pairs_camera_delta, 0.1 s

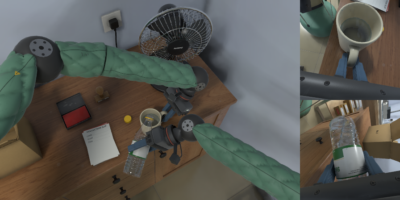R -46 172 854, -86 40 32, -47 -34 -82, 59. L 56 66 975, -50 67 55, -49 -74 46, 14. Camera 914, -2 -51 -86

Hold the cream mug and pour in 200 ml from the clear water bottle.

R: position x=+1 y=+0 z=+5 rotation rx=+4.6 ry=+1.7 rz=-1.1 grip=-2 | L: position x=+0 y=+0 z=+0 rotation rx=+0.1 ry=+0.1 rz=+0.0 grip=-3
